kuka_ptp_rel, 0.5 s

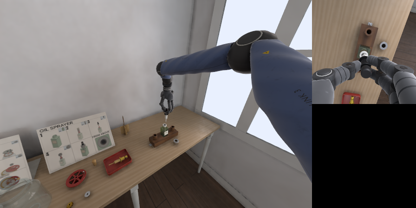R joints 118 -6 -121 66 -71 38 -81, 876 179 287, 1 0 -100, -46 -89 0, 9, tips 0 -17 176, 15 15 178, -15 15 178. Torso joints 718. Base. Camera 145 27 715, 85 28 -44, 31 -95 0

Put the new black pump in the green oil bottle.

PTP_REL {A1 -0.53, A2 0.19, A3 0.77, A4 1.54, A5 0.44, A6 -1.36, A7 1.60}
GRIP(0.0)
